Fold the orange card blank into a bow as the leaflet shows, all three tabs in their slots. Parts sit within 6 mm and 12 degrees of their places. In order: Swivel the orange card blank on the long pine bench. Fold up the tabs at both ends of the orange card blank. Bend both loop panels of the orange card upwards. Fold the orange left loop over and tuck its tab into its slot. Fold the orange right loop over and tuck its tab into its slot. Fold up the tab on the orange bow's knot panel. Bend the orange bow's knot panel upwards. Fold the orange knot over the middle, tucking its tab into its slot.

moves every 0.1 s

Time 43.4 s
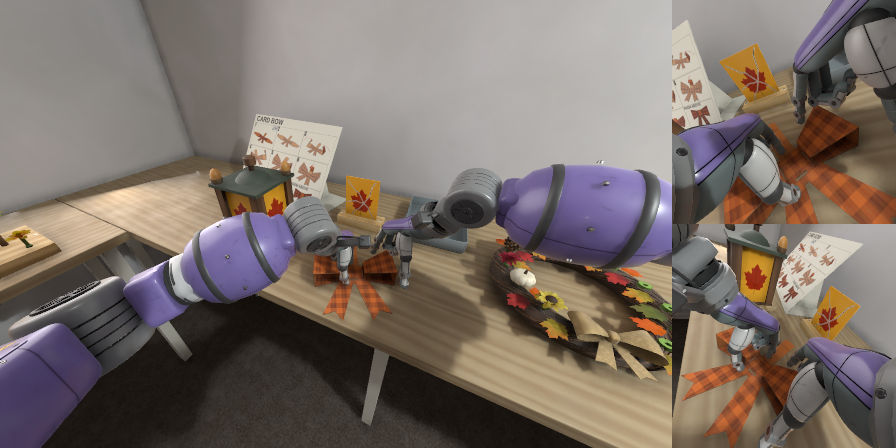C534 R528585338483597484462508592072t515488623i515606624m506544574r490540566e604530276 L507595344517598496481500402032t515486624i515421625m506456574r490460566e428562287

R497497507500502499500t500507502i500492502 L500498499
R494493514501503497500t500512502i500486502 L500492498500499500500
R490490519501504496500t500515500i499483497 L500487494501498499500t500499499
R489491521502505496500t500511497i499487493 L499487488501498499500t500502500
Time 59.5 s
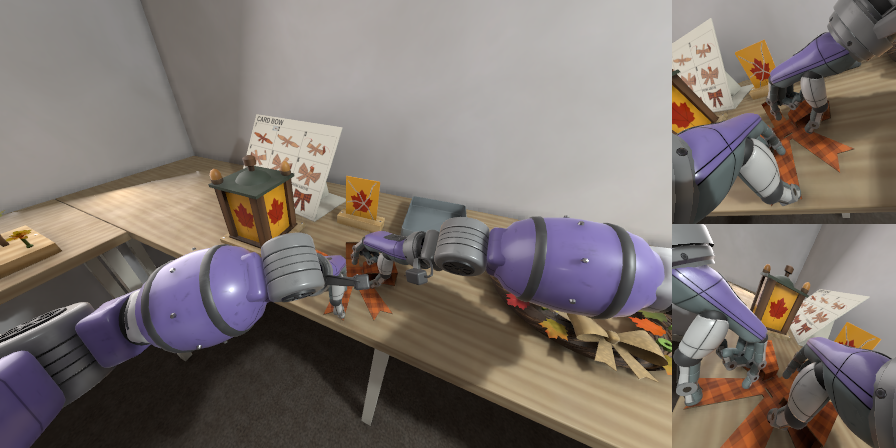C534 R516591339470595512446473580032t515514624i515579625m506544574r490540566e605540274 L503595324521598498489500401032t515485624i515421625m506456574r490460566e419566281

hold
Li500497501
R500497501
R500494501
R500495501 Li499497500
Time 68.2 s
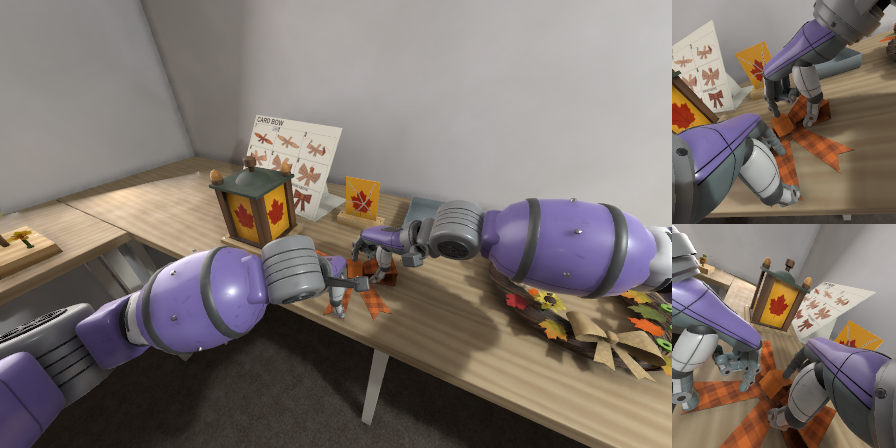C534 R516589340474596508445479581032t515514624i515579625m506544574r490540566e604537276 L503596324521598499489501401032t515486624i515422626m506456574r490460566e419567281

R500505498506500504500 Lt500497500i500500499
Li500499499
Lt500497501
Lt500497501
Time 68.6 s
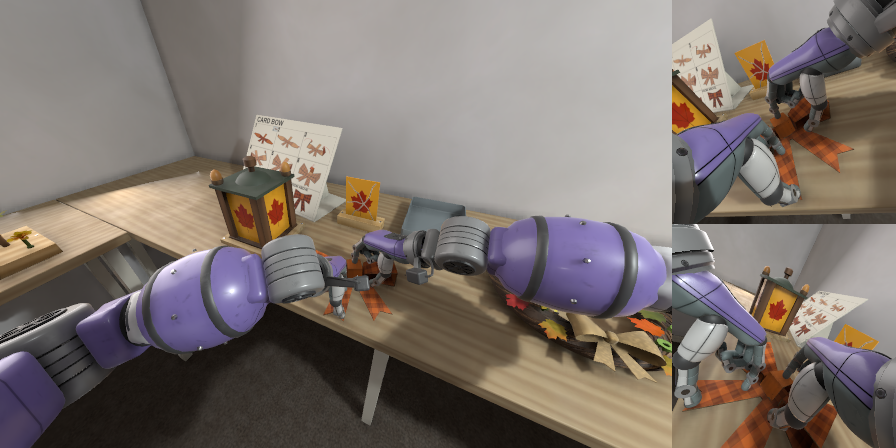C534 R516590339470595513446472579032t515514624i515579625m506544574r490540566e606540274 L503596324521598498489500401032t515485624i515421625m506456574r490460566e419567281

hold
hold
R500502502
R500502503 Lt500498500
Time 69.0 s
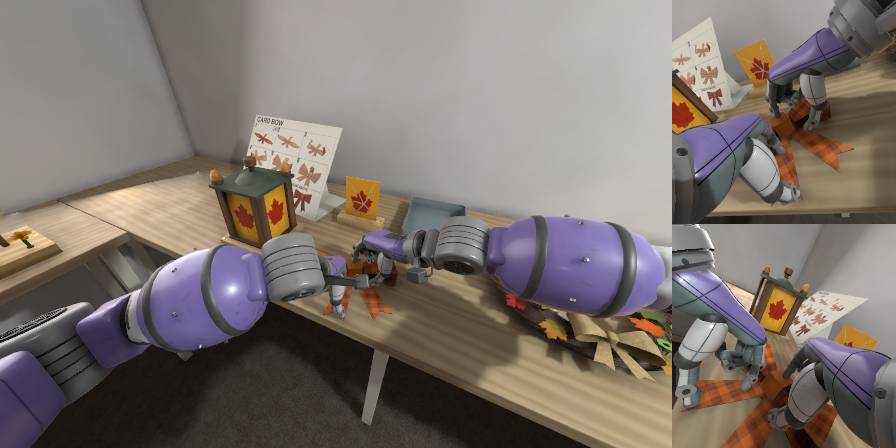C534 R516591340470595513446472579032t515514624i515579625m506544574r490540566e605540274 L503596324521598497489500401031t515485625i515421625m506456574r490460566e419567281

R500502503
Ri499500500 Lt500499500
Li500500501
hold
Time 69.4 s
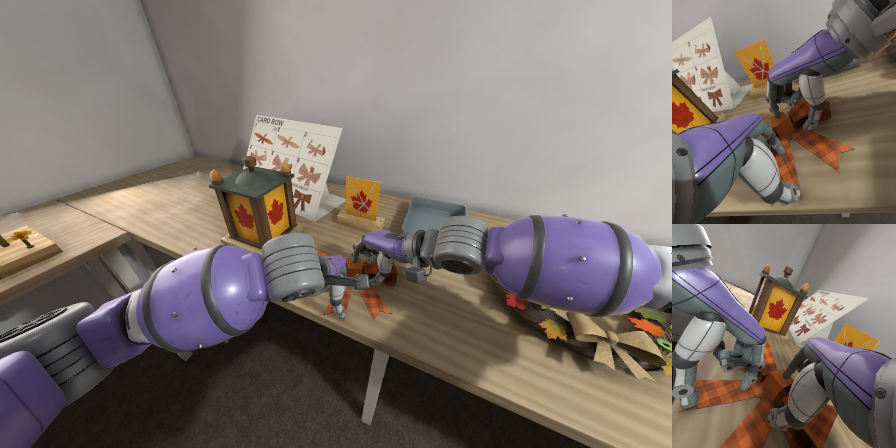C534 R516591340470595513446472579032t515514624i514579625m506544574r490540566e605540274 L503596324521598498489500401031t515485625i515421625m506456574r490460566e419567281

hold
Lt500499500
Ri501499500
R500502501
hold
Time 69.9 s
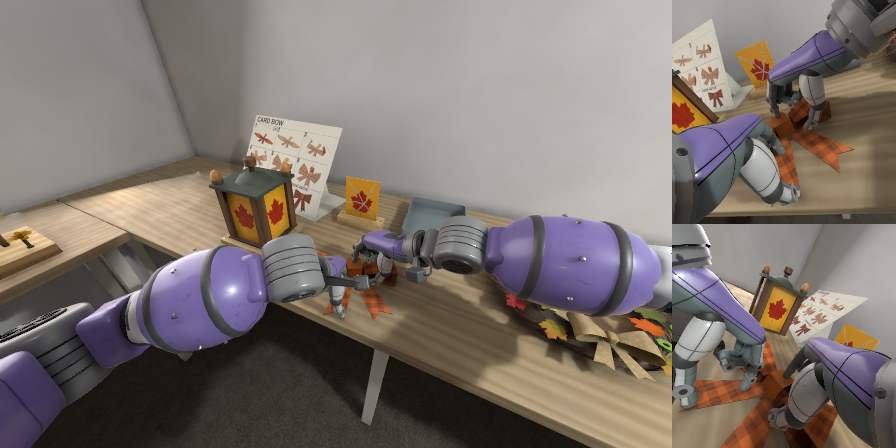C534 R516591340470595513446472579032t515514624i515579625m506544574r490540566e605540274 L503596324521598498490500401031t515485625i515421626m506456574r490460566e419567281

R500503501
R500503500
R500504500 Li500499500
Lt500500499
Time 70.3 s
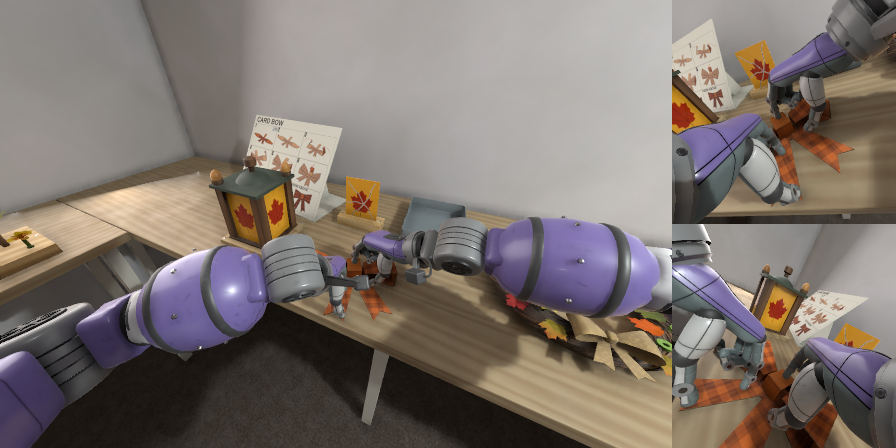C534 R516591340470595513446472579032t515514624i515579625m506544574r490540566e605541274 L503596324521598498490501401031t515485625i515421626m506456574r490460566e419567281

R500503501499500500500
R500501501e501495501 Li500499499
R500498500
R500496500 Lt500499501i501498500
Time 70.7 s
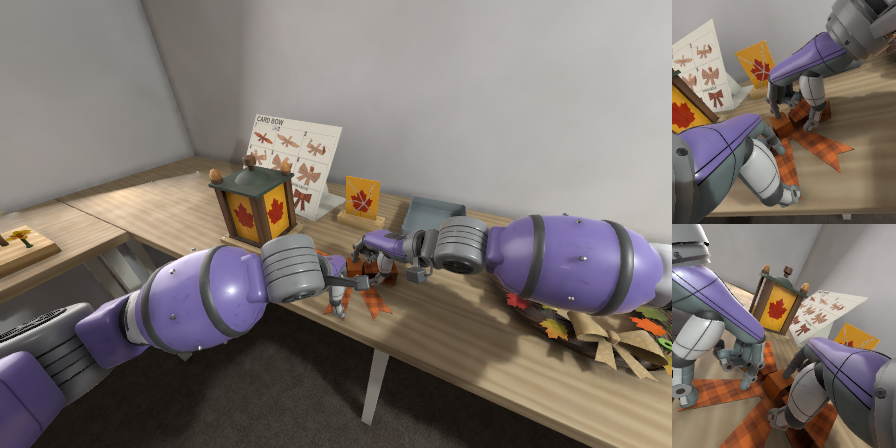C534 R516590340470595513446472580032t515514624i515579625m506544574r490540566e605539274 L503595324521598498490501401032t515486623i515421625m506456574r490460566e419566281

hold
Ri500501500
Li500499500
hold
Lt499500500
hold
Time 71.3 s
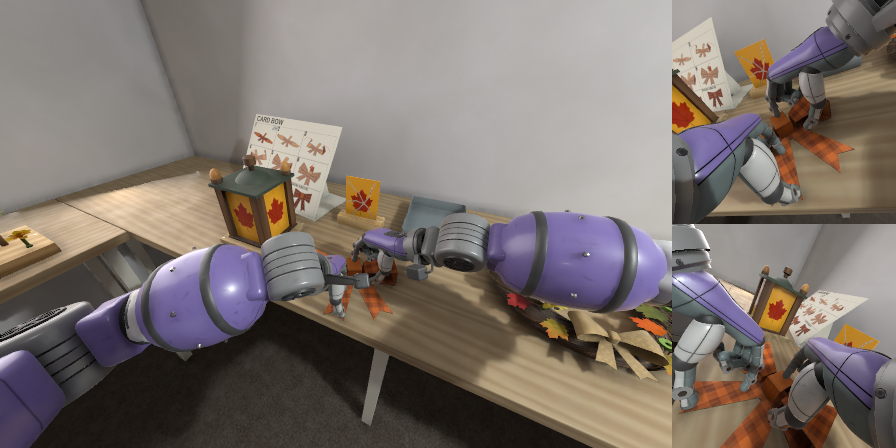C534 R516590340470595512446473580032t515514624i515579625m506544574r490540566e605538274 L503595324521598498490500401032t515485624i516420625m506456574r490460566e419566281

hold
R500486501 L500492499i499499501
R502471501 L499476499e501486507
R511460499 L492460499i499500500e494478507
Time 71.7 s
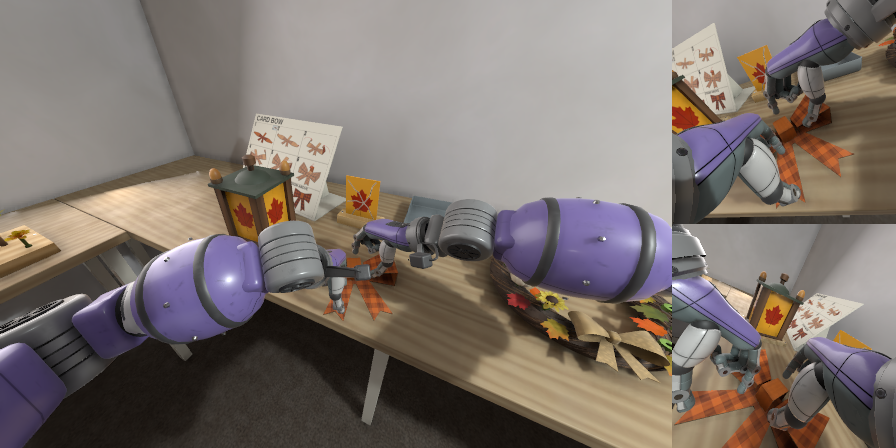C534 R516584340470595512446473580032t515514624i515580625m506544574r490540566e606535273 L503591324521598498490500401033t515485624i515419626m506456574r490460566e419564282

R521460497t500497500i500503500 L482455497t500504500i500498500e487476504
R534467495t500491500i500508500 L470459495t500509500i500492500e477478496
R543476495t500486500i500513500 L462465494t500515500i500487500e469480489
R546484495t500488500i500512500 L459472493i500489500
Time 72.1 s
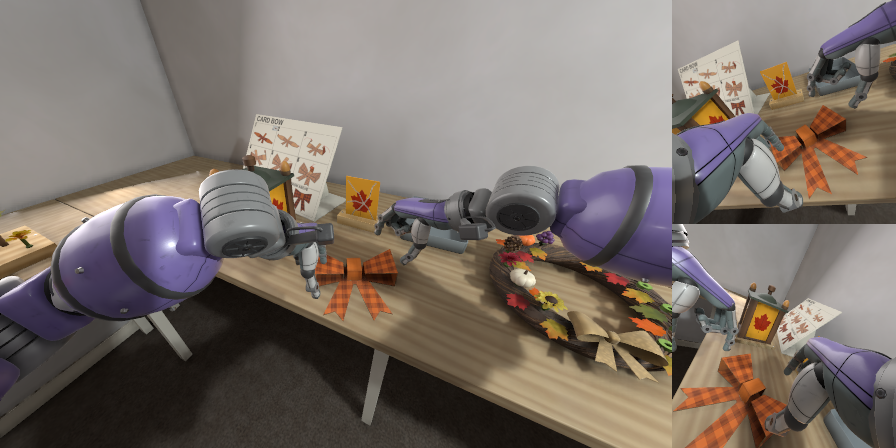C534 R530570338470595513446472580048t515504624i515590626m506544574r490540566e613529265 L490574322521598498490500401048t514496625i515410626m506456574r490460566e411555281

R543488495i500507500 L460476493
R536491496t500497500 L467481495
R527494497 L476487496
R517497499 L486492498
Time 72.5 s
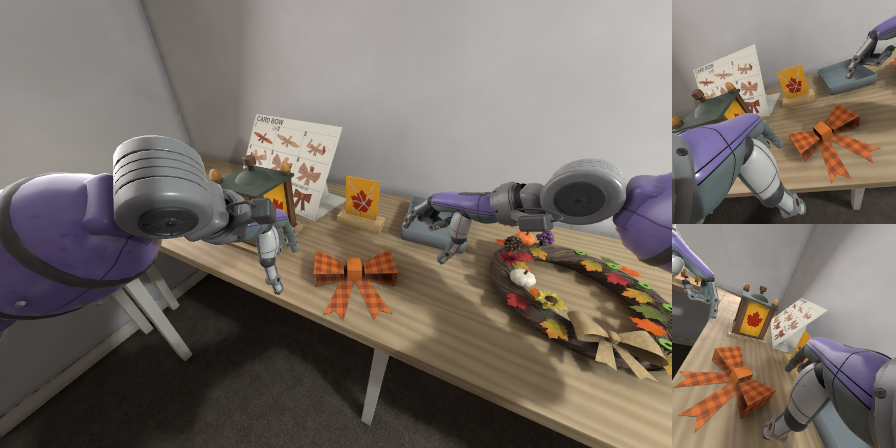C534 R543567337470595513446472580055t515499624i515594625m506544574r490540566e619529255 L479567320521598498490500401055t514501624i515406626m506456574r490460566e400551274

L494497500
hold
hold
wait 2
R500500499
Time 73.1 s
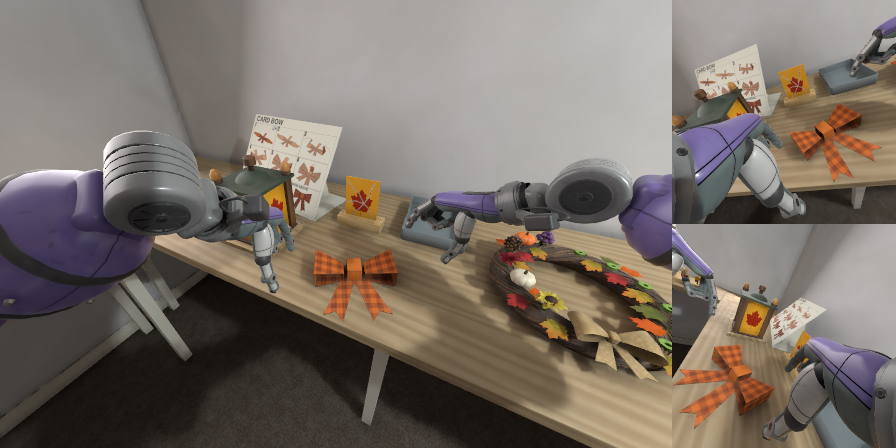C534 R545566337470595512446473580055t515499624i515594625m506544574r490540566e619529254 L477566320521598498490500401055t514501624i515406626m506456574r490460566e399550273

hold
hold
R499500500
hold
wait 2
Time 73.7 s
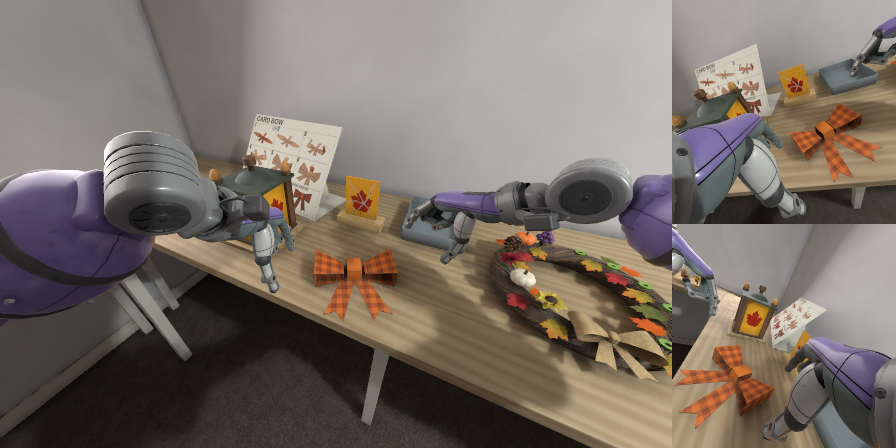C534 R544566337470595512446473580055t515499624i515594625m506544574r490540566e619529254 L477566320521598498490500401055t514501624i515406626m506456574r490460566e399550273

hold
hold
hold
hold
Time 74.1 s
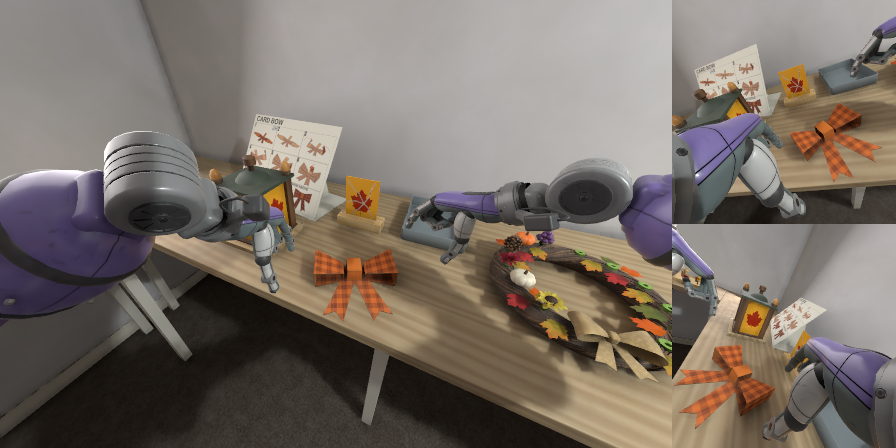C534 R544566337470595512446473580055t515499624i515594625m506544574r490540566e619529254 L477566320521598498490500401055t514501624i515406626m506456574r490460566e399550273

hold
hold
hold
hold
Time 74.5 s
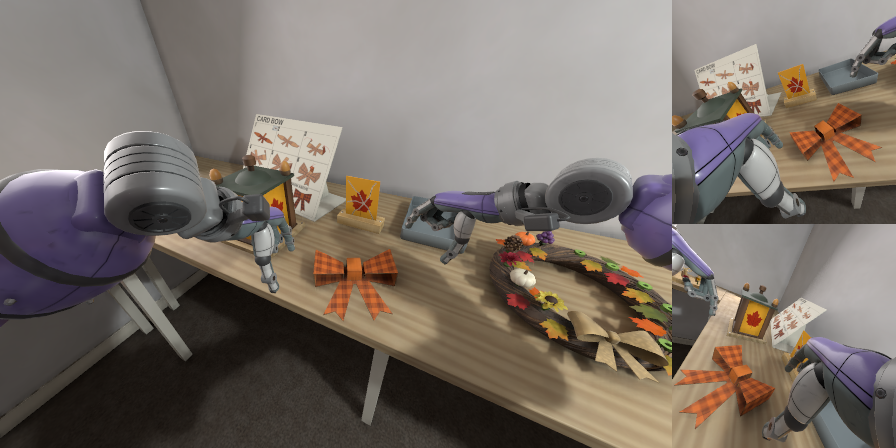C534 R544566337470595512446473580055t515499624i515594625m506544574r490540566e619529254 L477566320521598498490500401055t514501624i515406626m506456574r490460566e399550273

done
